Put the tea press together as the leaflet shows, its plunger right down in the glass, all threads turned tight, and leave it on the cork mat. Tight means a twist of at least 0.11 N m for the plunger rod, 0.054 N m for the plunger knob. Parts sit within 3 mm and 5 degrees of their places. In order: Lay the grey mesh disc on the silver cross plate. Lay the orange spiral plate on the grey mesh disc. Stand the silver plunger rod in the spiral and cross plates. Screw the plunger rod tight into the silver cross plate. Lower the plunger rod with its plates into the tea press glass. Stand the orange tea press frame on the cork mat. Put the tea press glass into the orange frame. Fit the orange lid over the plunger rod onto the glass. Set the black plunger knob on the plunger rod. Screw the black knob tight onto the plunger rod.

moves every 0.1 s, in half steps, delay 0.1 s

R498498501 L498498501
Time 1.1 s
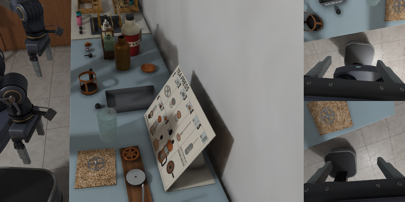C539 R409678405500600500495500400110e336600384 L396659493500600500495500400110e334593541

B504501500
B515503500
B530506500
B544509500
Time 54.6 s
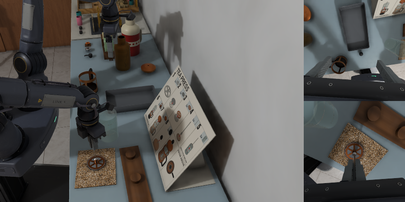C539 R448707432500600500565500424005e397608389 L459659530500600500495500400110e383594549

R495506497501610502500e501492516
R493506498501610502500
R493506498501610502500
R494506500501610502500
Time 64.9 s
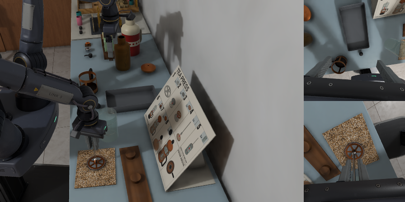C539 R448708432500600500401500512015e394600402 L459658530500600500495500400110e383594549

R498500499500388500500e507512475
R498498501500388500500
R499498498500388500500
R500498500500388500500
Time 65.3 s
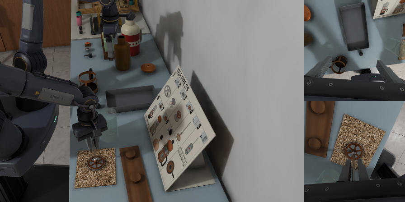C539 R448708432500600500423500437015e395602397 L459659530500600500495500400110e383594549

R498500501500386500500
R498500501500388500500
R498500499500390500500e505516475
R498500499500388500500
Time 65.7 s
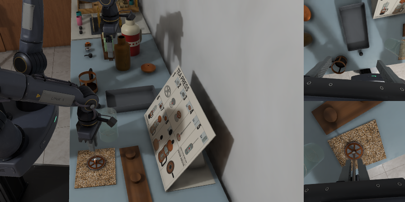C539 R448708432500600500493500400015e396604394 L459659530500600500495500400110e383594549

R498500501500388500500
R498498501500388500500
R498498501500388500500
R498498501502388499500e509518474
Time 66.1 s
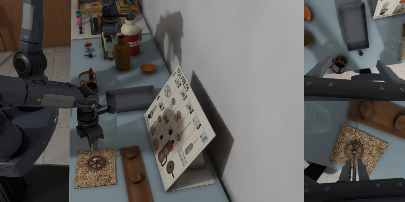C539 R448708432500600500567500425015e397607389 L459658530500600500495500400110e383594549

R498500501500388500500
R498500499500388500500
R498500501500390500500
R498498501500388500500e509526474
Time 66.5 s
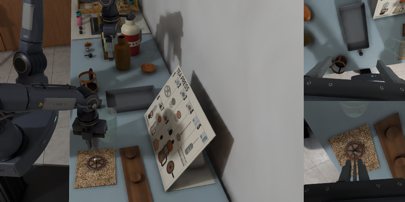C539 R448708432500600500600500496015e398611385 L459659530500600500495500400110e383594549

R498498501500388500500
R499498498502390499500
R498500501502388499500
R498500501499390498500e511530476
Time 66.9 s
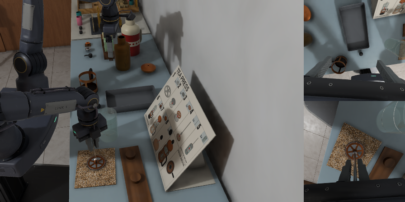C539 R448708432500600500572500570015e400616379 L459659530500600500495500400110e383594549

R498500501499388498500
R500498500500388500500
R498498501500388500500
R498500501500396500500
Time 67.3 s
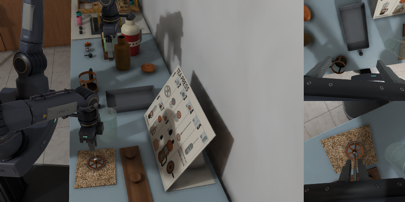C539 R448708432500600500499500600015e402622374 L459659529500600500495500400110e383594549

R498508499500432500500
R498516501e512520490
R498518501e511516495
R498520501500502500485
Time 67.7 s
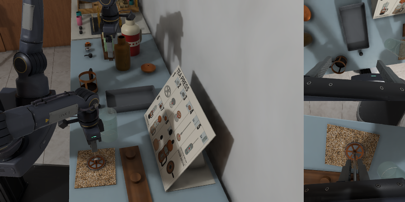C539 R448709432500600500460500592015e404626372 L459658530500600500495500400110e383594549

R498522499
R496522499
hold
hold
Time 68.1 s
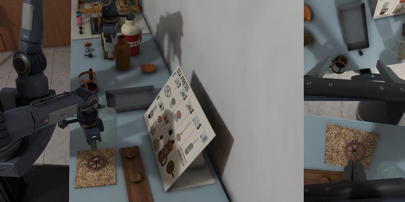C539 R448709432501600501460500592006e404627371 L459659530500600500495500400110e384594549

hold
hold
hold
R497522497499544502500
R497522497499588502500
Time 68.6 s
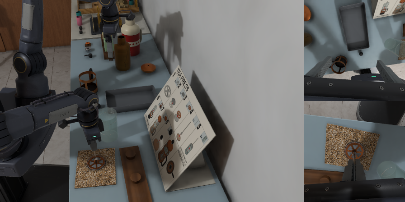C539 R448709432501600500462500592005e404627371 L459659530500600500495500400110e384594549

R495522497501612502500
R495522497501614502500e501482518
R495522497501612504500
R495522497501614504500
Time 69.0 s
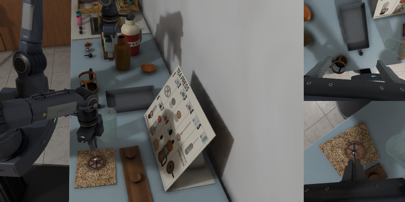C539 R448709432501600500536500593005e402621375 L459658530500600500495500400110e384594549

R495522497501616502500
R495522497502614501500
R495522497502612501500e501490516
R496522499502614501500
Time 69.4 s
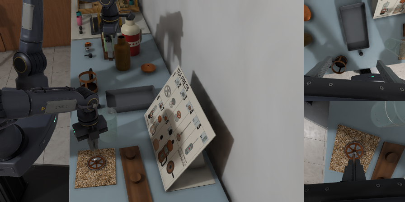C539 R448709432501600499592500540005e401615381 L459659530500600500495500400110e384594549

R498522499502612501500
R498522499502614501500
R495522497504612499500
R495522497504614499500
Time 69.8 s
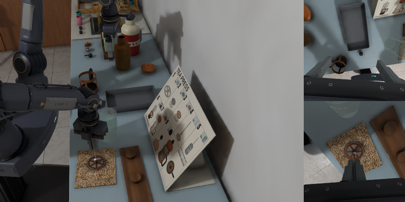C539 R448709432500600499593500463005e400611385 L459658530500600500495500400110e384594549

R498522499502614499500e503492516
R498522499502614499500e505494515
R497522497501612498500e501490516
R497522497501614498500
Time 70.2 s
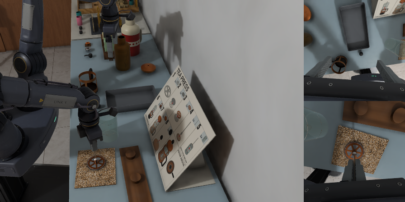C539 R448709432499600499538500407005e398608390 L459658530500600500495500400110e384594549

R497522497501612498500
R497522497499612498500
R497522497499612498500
R497522497499614498500
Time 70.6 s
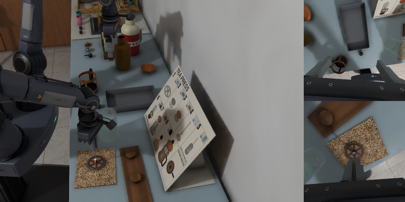C539 R448709432499600500462500407005e397605394 L459659530500600500495500400110e384594549

R497522497499616498500
R495522497499616498500e506496519
R495522497500616500500
R496522499500614500500
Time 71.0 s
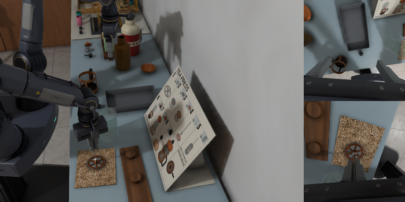C539 R448709432500600500407500463006e396602398 L459658530500600500495500400110e384594549

R496522499500614500500
R496522499500608500500
R496522499500570500500
hold
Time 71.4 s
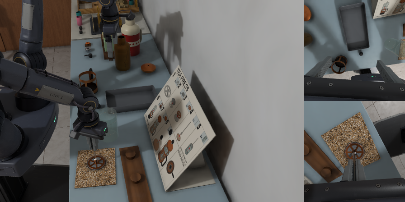C539 R448709432500600500406500535006e395600403 L459658530500600500495500400110e384594549

hold
hold
R497498497
R498472499500500500500
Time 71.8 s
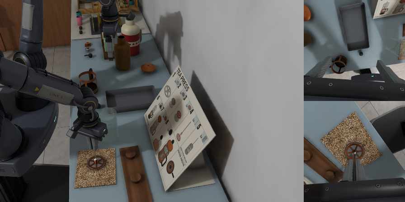C539 R448709432500600500408500540005e395600404 L459659530500600500495500400110e384594549

R498438501500490500500
R497416505500480500500
R499410511500474500500
R502410520500470500500
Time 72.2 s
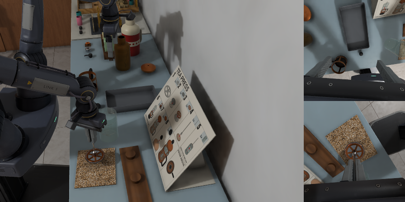C539 R448696433500600500405500531005e388598403 L459658530500600500495500400110e383594549

R506414532500466500500
R507420542500466500500
R510424553500464500500
R510432562500464500500
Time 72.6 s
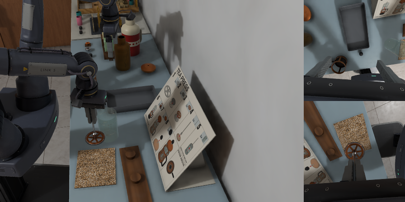C539 R449679440500600500400500507005e384596403 L459658530500600500495500400110e383594549

R515440575500464500500e535508519
R516450585500464500500
R517462589500466500500
R516470587501470498500
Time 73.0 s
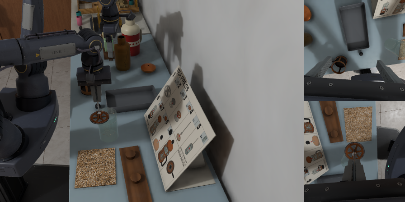C539 R453667456499600500402499481005e390597407 L459658530500600500495500400110e383594549

R511480572501478498500
R506486548502484499500
R503494524
hold
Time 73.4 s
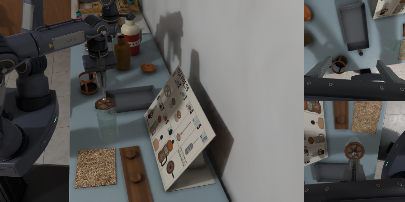C539 R456663469500600500406500466005e398599415 L459658530500600500495500400110e383594549

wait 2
R498498499
R498502501
R500522500
R502546499498500501500
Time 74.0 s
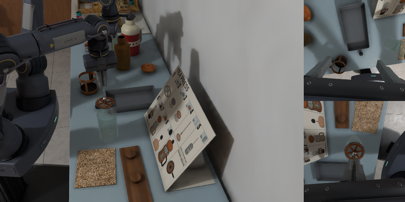C539 R456663469500600501406500466005e399600415 L459658530500600500495500400110e383594549

R500556500
R498554501
R498542499
R498532499
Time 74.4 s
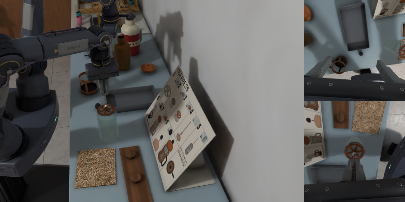C539 R456674470499600500406499466005e401601416 L459659530500600500495500400110e383594549

R498538499
R498552499
R499566498
R498572499e528516502
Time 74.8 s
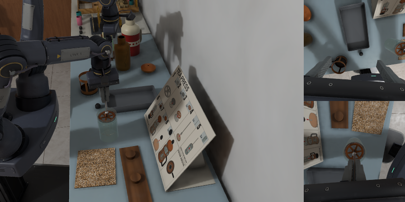C539 R456683470500600500406499467005e403602417 L459659530500600500495500400110e383594549

R498576499
R498574499
R498564501
R498554499
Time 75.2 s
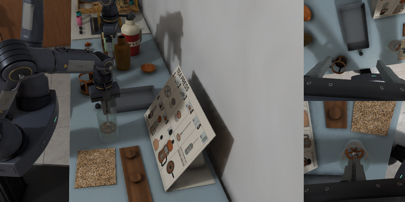C539 R456699469499600500406499466005e409605418 L459659530500600500495500400110e383594549

R498542499
R498526499
R498512499
hold
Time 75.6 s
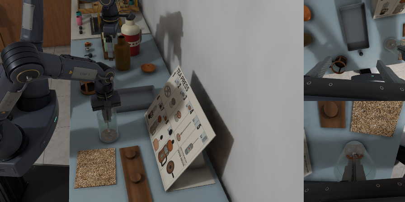C539 R456708469499600500406499466005e413608420 L459659530500600500495500400110e383594549

hold
R498500501500500500515
hold
hold
R499500498
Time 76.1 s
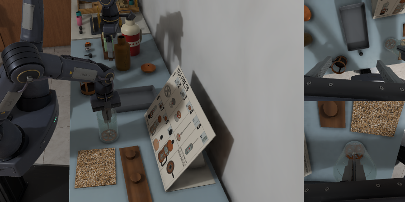C539 R456709470500600500406500466009e413608420 L459659530500600500495500400110e383594549

hold
hold
R498500499
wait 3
R498472499 L487510506500490500494
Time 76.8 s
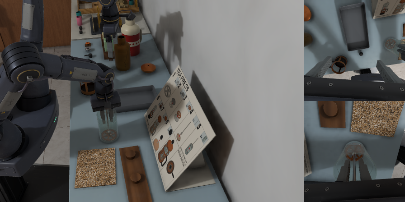C539 R456709469500600500406500466020e413608420 L459659530500600500495500400110e383594549

R498442499 L474524512500480500500
R498410501 L460536521500470500500
R500392500e465478481 L453544525500466500500
R500388492e466480479 L453546525500462500500
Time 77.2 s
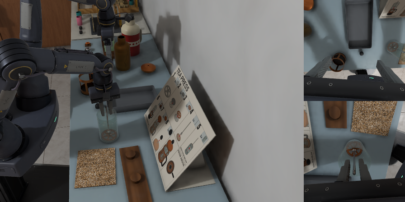C539 R456695469500600500406500466020e408605418 L454664533500600500511500401106e379594551

R504390478e466482477 L451550525500460500500
R509412447 L451550525500460500500
R517438418 L451548525500462500500
R522460395 L451548525500462500500
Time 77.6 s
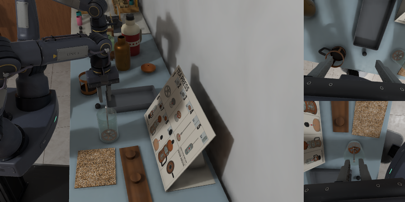C539 R458675462500600500406500466020e401601413 L444675539500600500538500408104e372594554

R522476389 L451548525502462499500
R522482387 L451548525502460499500
R522482389 L451548525500462500500
R522482389 L451548525500462500500
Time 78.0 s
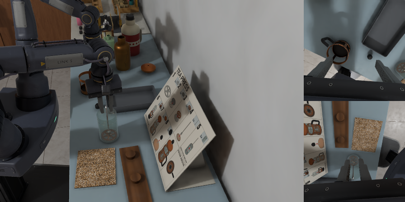C539 R462670439500600500406500466020e394600405 L434686544500600500563500422104e365595557

R522482389 L451548525500462500500
R524482386 L452548527500462500500
R522482389 L455544524500464500500
R522482389 L466534519500472500500
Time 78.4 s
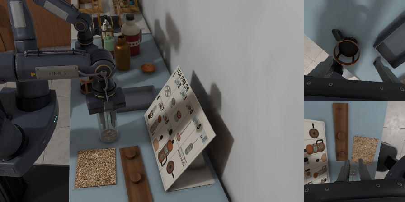C539 R467666416499600500406500466020e391600399 L425696550500600500581500442104e359595557

R522482387 L475524514500480500500
R524482388e517520474 L485512507500490500500
R523482390
R522484389
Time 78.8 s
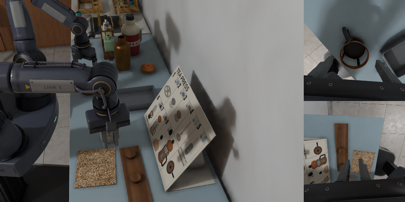C539 R472662392500600500406500466020e393603394 L420701552500600500588500453104e358595557

R520484400
R515486418
R511490440
R505494469
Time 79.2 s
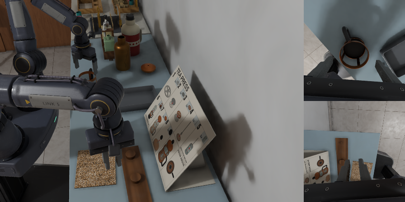C539 R476660373499600500406500466020e399608390 L420700552500600500588500452104e357595557

hold
R498498501
hold
L498502501
L499516502
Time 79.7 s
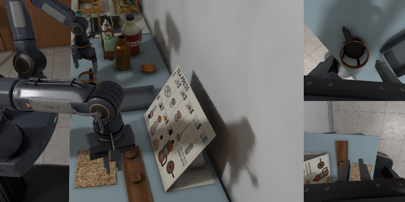C539 R476659370500600500406500466020e401610389 L420700552500600500588500452104e357595557

L499532504
L499542502
L498542501
L498536501
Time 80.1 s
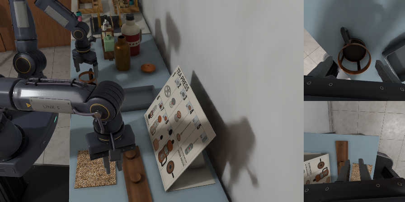C539 R477659370500600500406500466020e401610389 L421707553500600500588500452104e363595556

L498530501
L498518501
hold
hold
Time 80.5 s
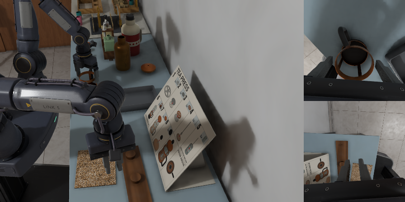C539 R476659370500600500406500466020e401610389 L421713553500600500588500452104e370594556

L498498501500498500494
hold
hold
hold
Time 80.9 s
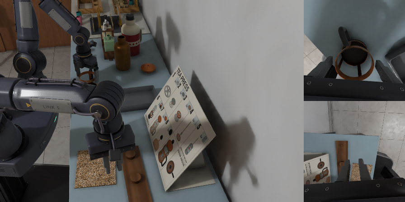C539 R476659370500600500406500466020e401610389 L420713553500600500588500453104e370594556

hold
L498498501500500500494
hold
L498498501502500499494
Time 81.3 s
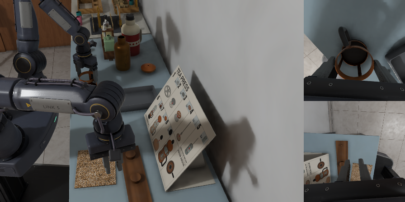C539 R476659370500600500406500466020e401610389 L420713553500600500588500453092e370594556

hold
L498500501500500500494
hold
L498500501500500500494
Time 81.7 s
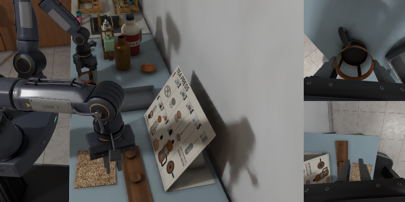C539 R476659370500600500406500466020e401610389 L420713553500600500588501453087e370594556

hold
hold
L499472498500502500500
L501444496500506500500
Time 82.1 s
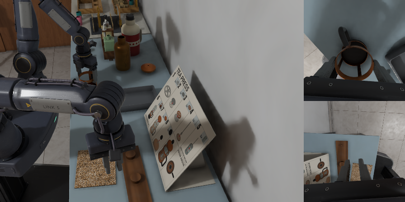C539 R476659370500600500406500466020e401610389 L420712553499600501588501453087e370594556

L500422487499510498500
L505412475499512498500
L510412457500514500500
L515420439501514502500
